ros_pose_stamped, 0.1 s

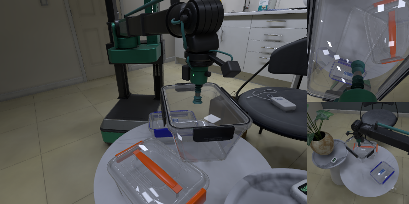R 884 466 287, 0 0 -100, 76 -65 0, 0. Camera 1295 444 491, -87 -20 -44, -19 98 -6
pose: {position: {x: 0.8845, y: 0.4660, z: 0.2867}, orientation: {x: -0.908, y: -0.418, z: 0.000, w: 0.001}}
gripper: {position: 0.0000}

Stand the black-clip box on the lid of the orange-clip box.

pose: {position: {x: 0.9050, y: 0.4399, z: 0.2856}, orientation: {x: -0.873, y: -0.488, z: 0.000, w: 0.001}}
